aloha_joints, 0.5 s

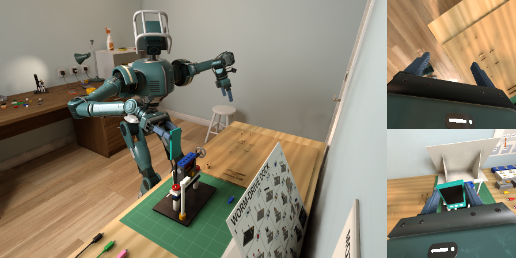R joints 64 67 -57 99 -128 30 23, 642 -341 247, 93 22 -28, 26 -96 12, 59. L joints 117 50 -100 116 -87 103 122, 423 254 221, 17 29 -94, 86 -50 0, 100. Torso joints 332. Base. Camera 1258 -836 637, -65 63 -42, 69 72 3
[2.034, 0.879, -1.749, 2.028, -1.520, 1.800, 2.132, 0.90, 1.116, 1.172, -0.995, 1.725, -2.230, 0.529, 0.395, 0.54, 0.332, 0.000, 0.000, 0.000]

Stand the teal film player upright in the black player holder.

[2.035, 0.879, -1.748, 2.029, -1.520, 1.800, 2.132, 0.90, 1.164, 1.062, -1.031, 1.506, -2.116, 0.468, 0.190, 0.45, 0.332, 0.000, 0.000, 0.000]
